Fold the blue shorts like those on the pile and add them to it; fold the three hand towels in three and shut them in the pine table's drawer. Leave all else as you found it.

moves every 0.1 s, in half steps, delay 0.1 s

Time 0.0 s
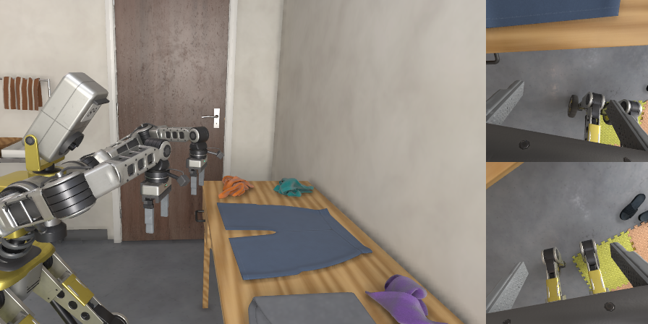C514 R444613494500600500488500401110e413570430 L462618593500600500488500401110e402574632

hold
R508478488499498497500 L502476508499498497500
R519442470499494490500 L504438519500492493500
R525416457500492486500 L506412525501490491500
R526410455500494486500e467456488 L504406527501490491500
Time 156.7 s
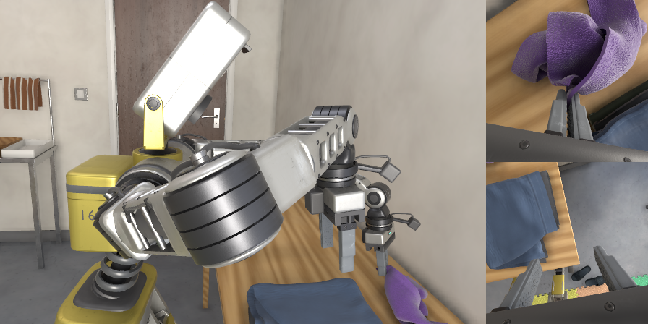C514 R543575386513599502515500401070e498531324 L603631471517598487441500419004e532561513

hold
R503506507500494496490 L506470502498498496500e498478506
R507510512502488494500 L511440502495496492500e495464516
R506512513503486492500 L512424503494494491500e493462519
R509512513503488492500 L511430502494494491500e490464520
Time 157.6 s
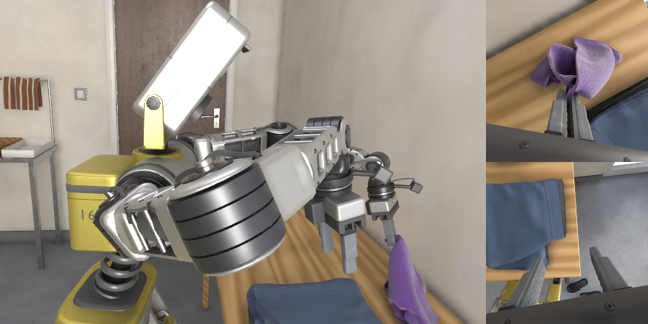C514 R545579390522597507532500405060e499533323 L607605472529594481447500415004e529549519

R510516518504486490500 L504428512493492488500
R509520520505488489500 L497428519491492485500e474464540
R508522521505488489500 L494428525492492483500
R508522521506488490500 L493430526492492483500
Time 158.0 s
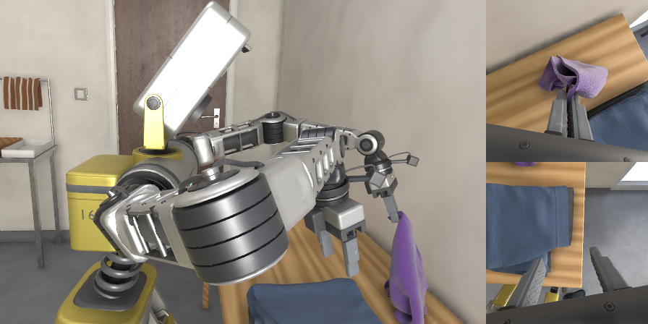C514 R547583395529595513541500409060e500536323 L607590476540589478451501413004e524541526

R509522523506488490500 L494430525491492485500
R509522523505488489500 L494428525491492485500
R508522521505488489500 L494428525492492483500e468476532
R508520521506488490500 L493428526492492483500e465478532
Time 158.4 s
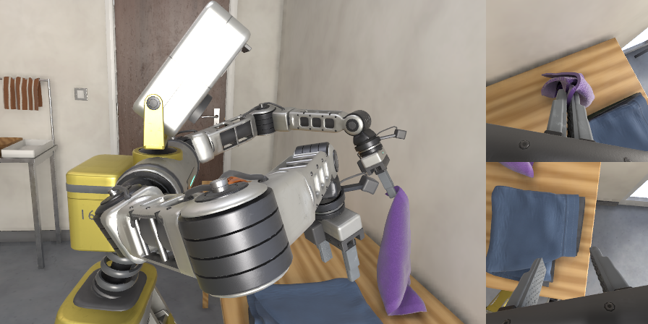C514 R549588399535592520549500413060e501538323 L605574481552582475456501410004e517537534

R509520520506488490500 L493428526491492485500e466482531
R508522521505488489500 L493428526491494485500
R507522523506490490500 L487434527494494484500
R507522523508490491500 L479438529495494485500
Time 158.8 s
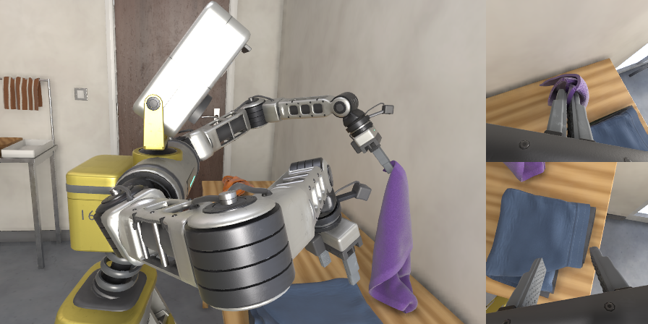C514 R551593405540587528557500418060e502541323 L602558488564572474461500408004e510534541

R505522522508488491500 L476440530495494485500
R505522522505488492500 L475438532494494487500
R507520523505488492500 L475438532495494485500e461492527
R507520523508488491500 L475440532495494485500e463492524
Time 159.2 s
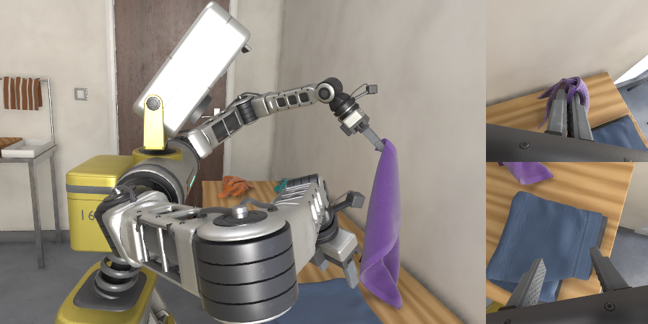C514 R552598409542584535563500423060e504545323 L598546494571565474465501406004e502533547

R505522522508488491500 L476440530494494487500e467496522
R506522520507490493500 L476440530492494486500e467500522
R505522522507490493500 L475440532495494485500
R505520522507488493500 L475438532495494485500
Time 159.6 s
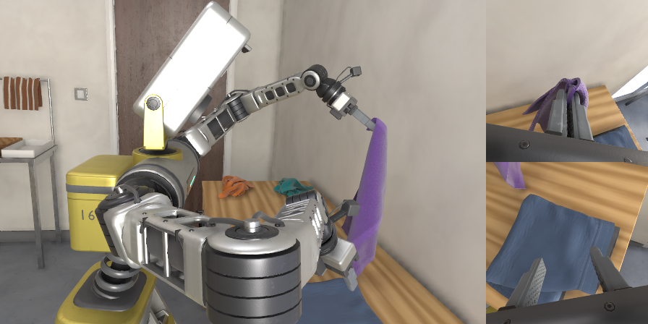C514 R554602414544579543570501428060e505548323 L592533500579556474469500405004e495532552

R505520522508488491500e507508504 L475438529495494485500
R506520520507490493500e508508505 L477444528494496487500
R503512514503494495500e506510502 L485464519496498491500
hold
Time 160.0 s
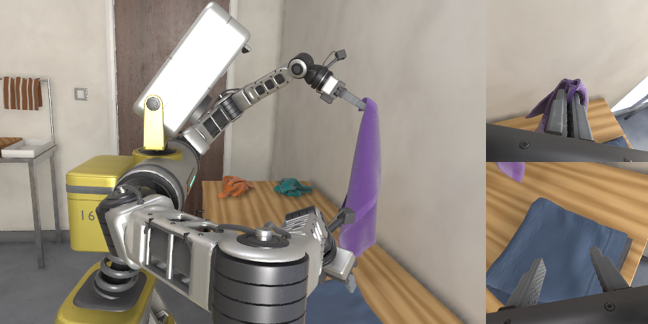C514 R554606418544574550575500434060e507551324 L587522506585547475472500404004e490533555

hold
hold
hold
hold
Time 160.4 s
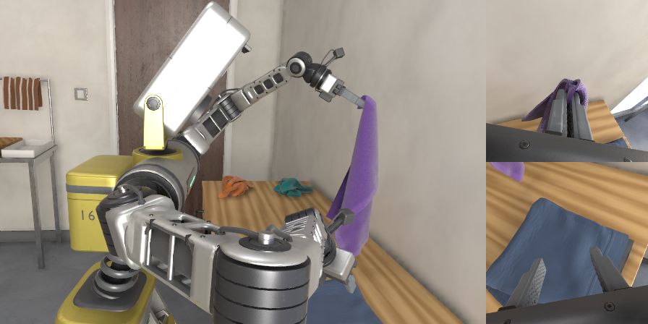C514 R554606418545574550575500434060e507551324 L587522506585547475472500404004e490533555

hold
R500496500 L500496500
R500484500e498484499 L500484500e498482499
R500470500e498470499 L500468500e498466499
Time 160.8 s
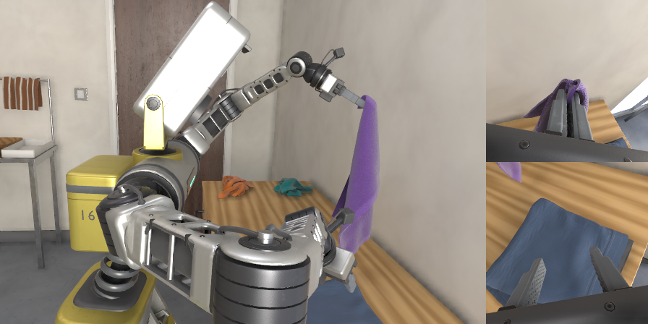C514 R554605418545574550575500434060e507550324 L588520506585547475472500404004e490531554

R498456499e498460499 L499454502e501458498
R500452500e498458499 L499452502e503458499
R500454500e498456499 L500454500e501456498
R500460500e500458500 L500460500500498500500e500458500
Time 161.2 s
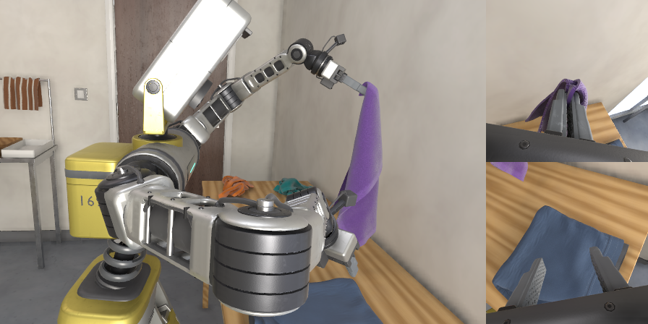C514 R554594418545574550575500434060e507540324 L588509506585547475472500404004e490522554

R500460500e500458500 L500460500e500458500
R500458500e500458500 L500460500e500458500
R500460500e500460500 L500460500e500460500
R500460500e500460500 L500460500e500460500
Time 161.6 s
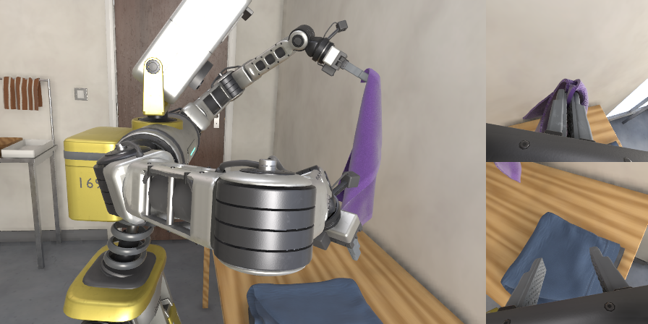C514 R554585418545574550575500434060e507531324 L587500506585547475472500404004e490513554

R500466500e500464500 L500466500e499462502
R500480500e502472501 L500480500e498472503
hold
hold
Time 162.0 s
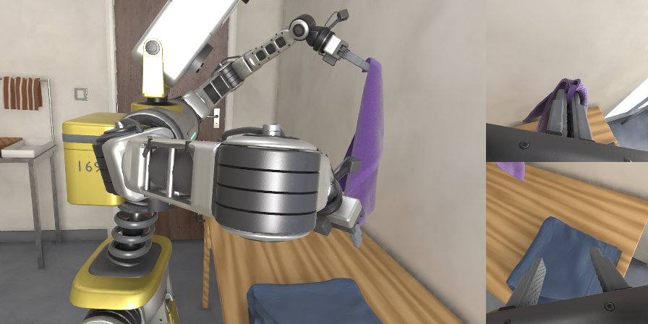C514 R554581418545574550575500434060e507526324 L587497506585547476472500404004e490507555

hold
L500496500
hold
hold
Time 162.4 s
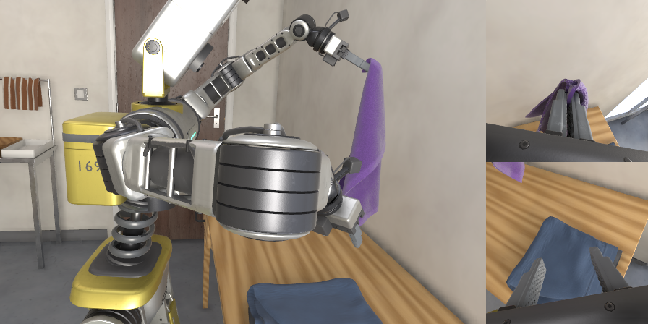C514 R554581418545574550575500434060e507526324 L588497506585547476472500404004e490507555

hold
hold
hold
hold
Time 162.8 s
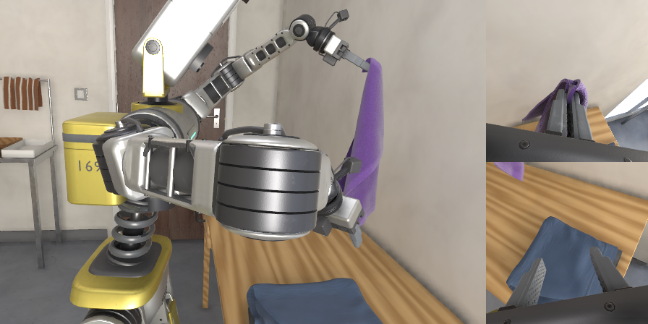C514 R554581418545574550575500434060e507526324 L588497506585547476472500404004e490507555

hold
hold
hold
hold
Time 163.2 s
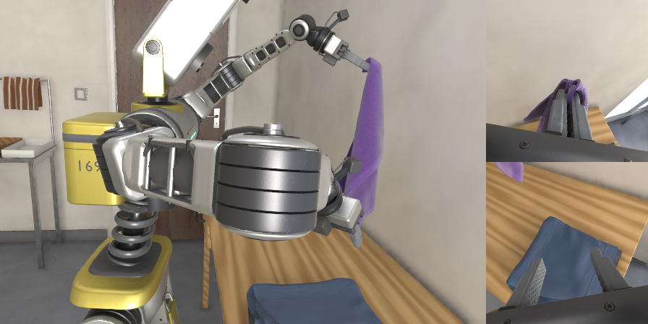C514 R554581418545574550575500434060e507526324 L588497506585547476472500404004e490507555

hold
B500500499
B500500496
B500500492
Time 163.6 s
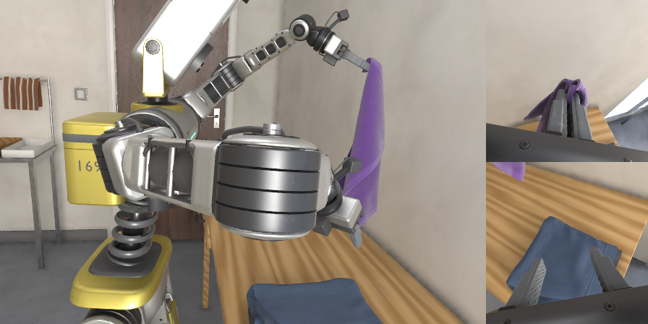C514 R554581418545574550574500433060e506526324 L588497505585547475472500404004e490507554

B500500489
B500500487
B500500485
B500500484
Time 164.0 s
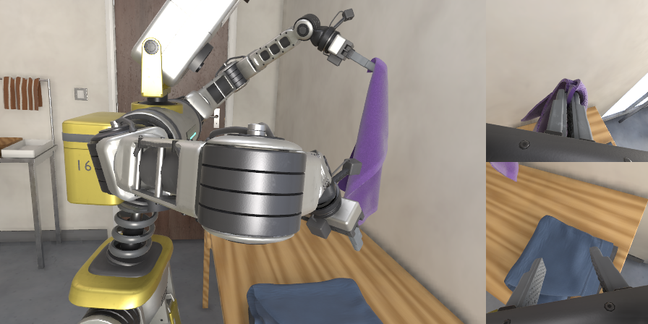C514 R553581414547574548572500430060e502526321 L590497500584547472468500405004e495507553

B500500484
B500500485
B500500486
B500500489
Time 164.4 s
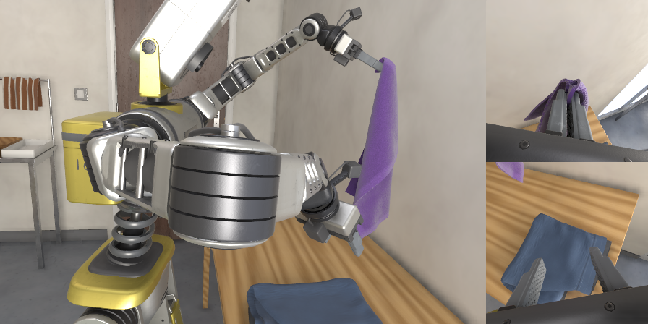C514 R552581409549574546569500427060e497526319 L593497493582547468464500407004e500507550

B500500492
B500500495
hold
hold
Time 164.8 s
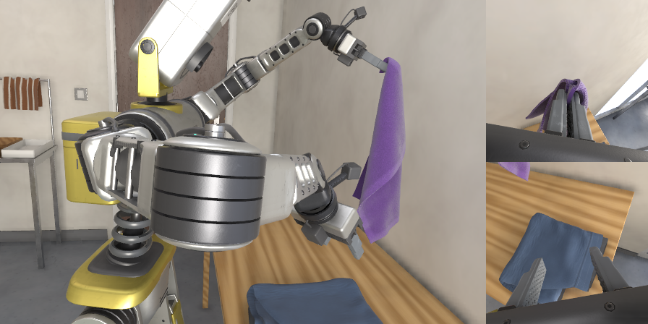C514 R552581407550574545567500426060e495526318 L594497491582547467462500407004e502507549

hold
hold
hold
hold
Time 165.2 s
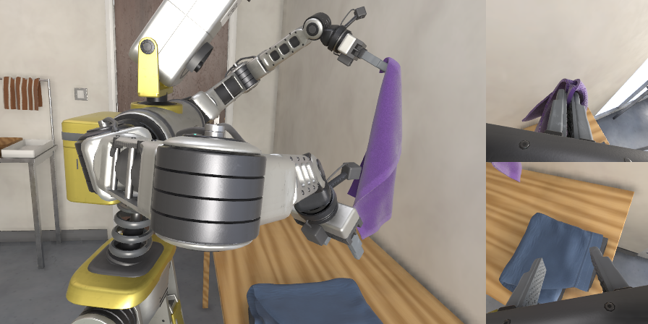C514 R552581407550574545567500426060e495526318 L594497491582547467462500407004e502507549

hold
hold
hold
hold
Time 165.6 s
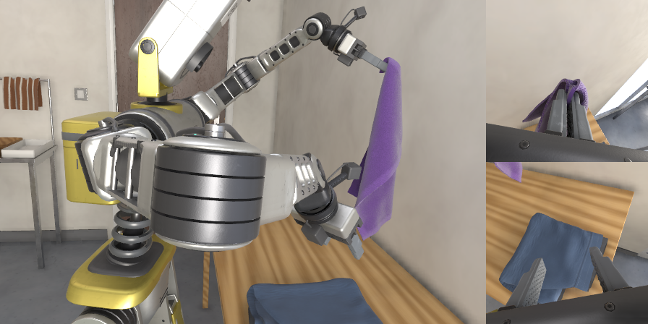C514 R552581407550574545567500426060e495526318 L594497491582547467462500407004e502507549

hold
hold
hold
hold
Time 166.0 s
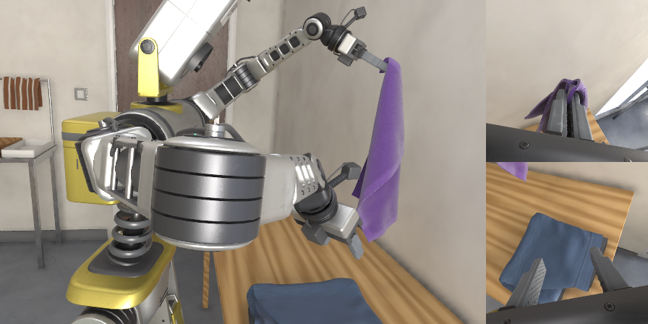C514 R552581407550574545567500426060e495526318 L594497491582547467462500407004e502507549

hold
hold
hold
hold
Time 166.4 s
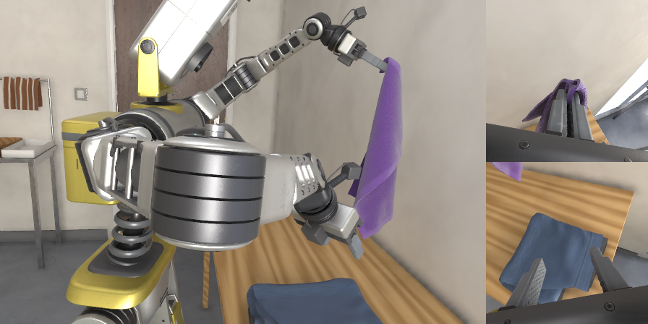C514 R552581407550574545567500426060e495526318 L594497491582547467462500407004e502507549

hold
hold
hold
hold
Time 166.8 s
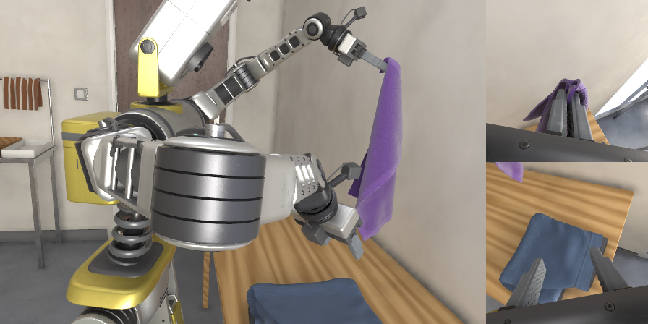C514 R552581407550574545567500426060e495526318 L594497491582547467462500407004e502507549

hold
hold
hold
hold
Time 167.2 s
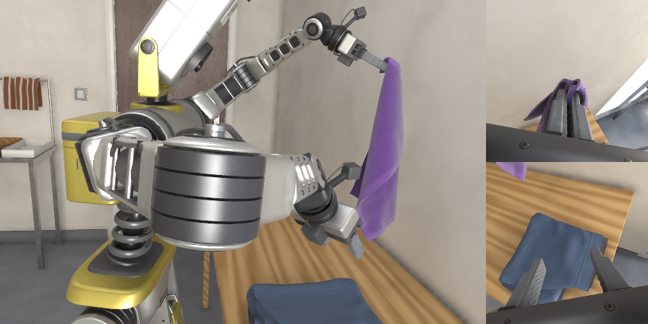C514 R552581407550574545567500426060e495526318 L594497491582547467462500407004e502507549

hold
hold
hold
hold
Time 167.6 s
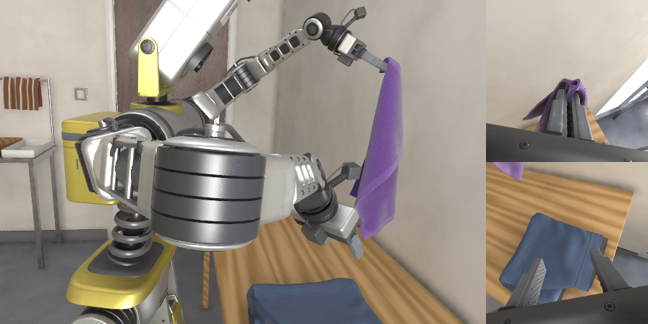C514 R552581407550574545567500426060e495526318 L594497491582547467462500407004e502507549

hold
hold
hold
hold
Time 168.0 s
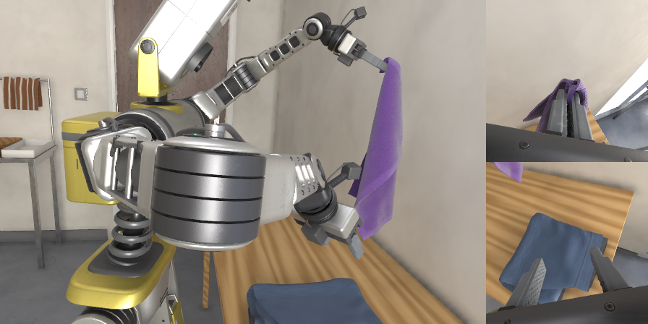C514 R552581407550574545567500426060e495526318 L594497491582547467462500407004e502507549

hold
hold
hold
hold
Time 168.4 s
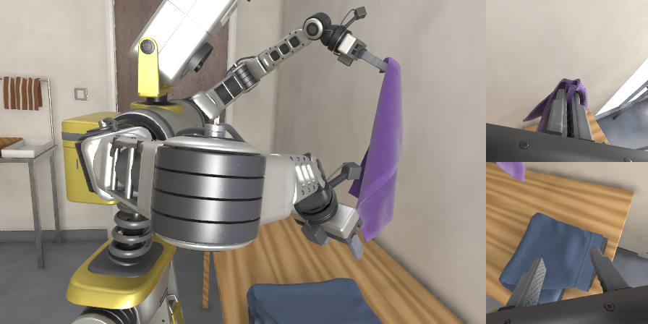C514 R552581407550574545567500426060e495526318 L594497491582547467462500407004e502507549

hold
hold
hold
hold
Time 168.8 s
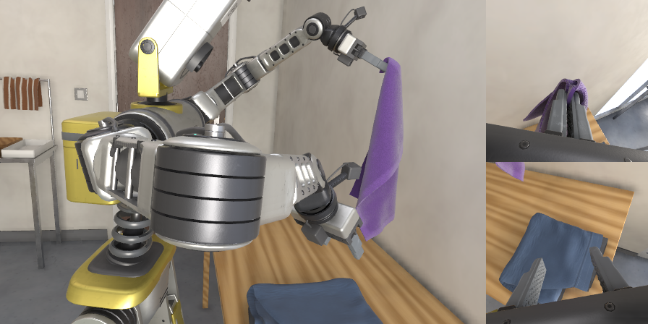C514 R552581407550574545567500426060e495526318 L594497491582547467462500407004e502507549

hold
hold
hold
hold
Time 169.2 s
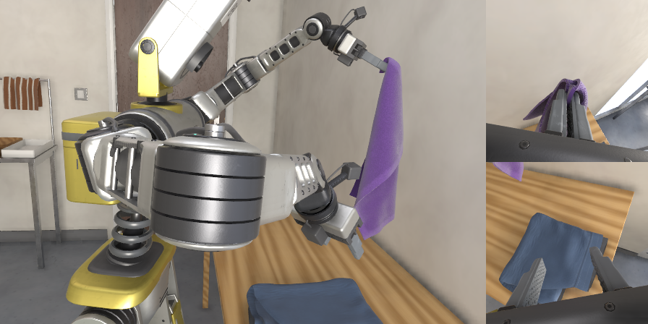C514 R552581407550574545567500426060e495526318 L594497491582547467462500407004e502507549

hold
hold
hold
hold
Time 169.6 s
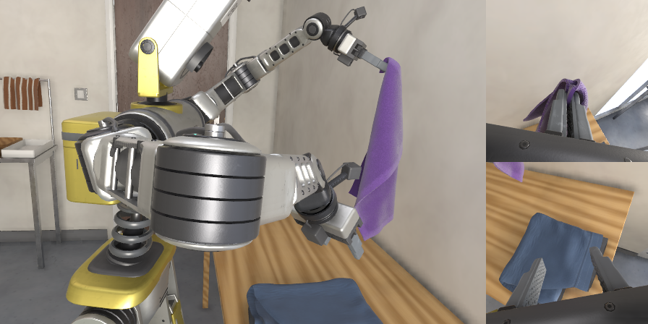C514 R552581407550574545567500426060e495526318 L594497491582547467462500407004e502507549

hold
hold
hold
hold
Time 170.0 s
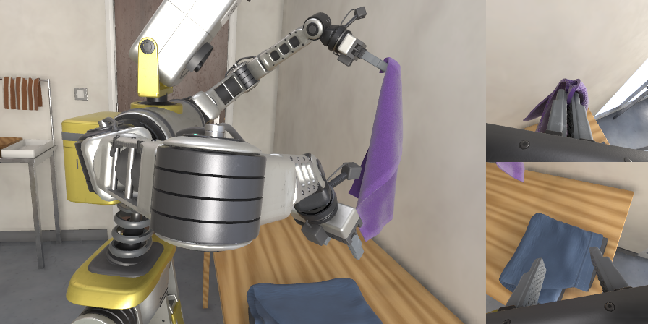C514 R552581407550574545567500426060e495526318 L594497491582547467462500407004e502507549

hold
hold
hold
hold
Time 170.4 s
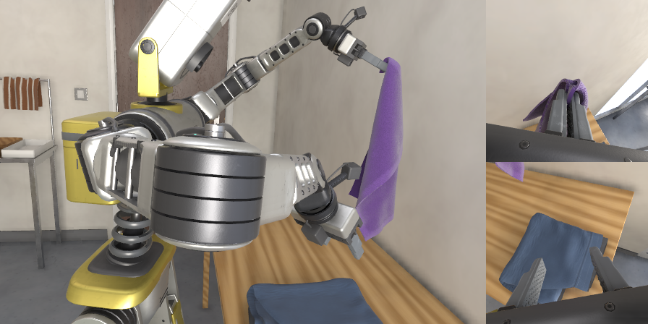C514 R552581407550574545567500426060e495526318 L594497491582547467462500407004e502507549

hold
hold
hold
hold
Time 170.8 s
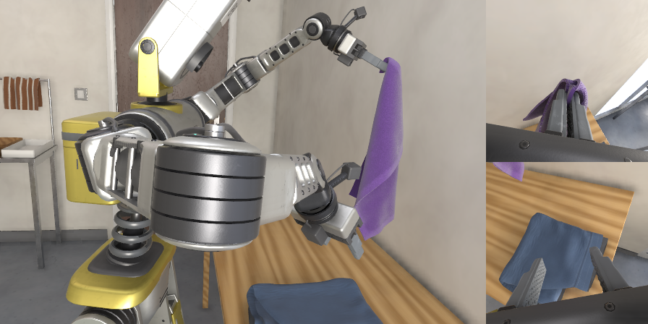C514 R552581407550574545567500426060e495526318 L594497491582547467462500407004e502507549

B500500501
B500500504
B500500506
B499500508
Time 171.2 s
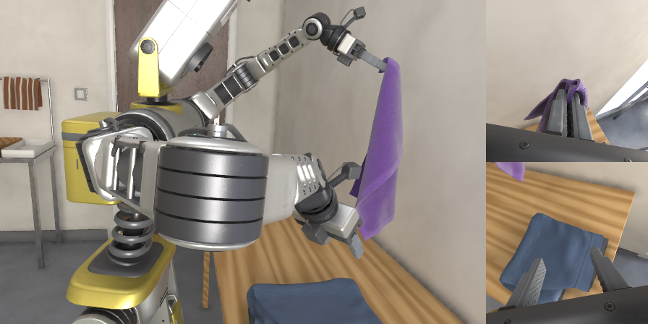C514 R552581408549574545568500427060e496526319 L594497492582547468463500407004e501507550

B499500510
B499500512
B500500514
B499500515
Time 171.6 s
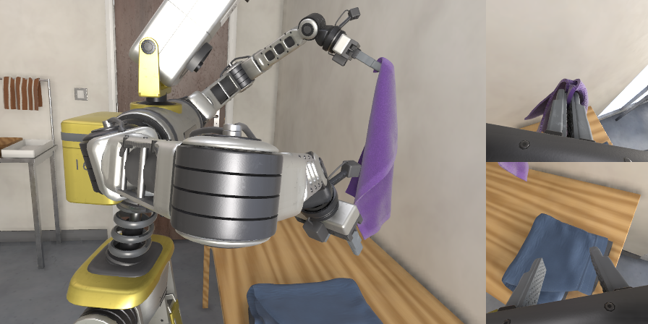C514 R553581412547574547571500429060e500526320 L591497497583547471467500406004e497507552

B499500516
B499500517
B499500517
B499500517
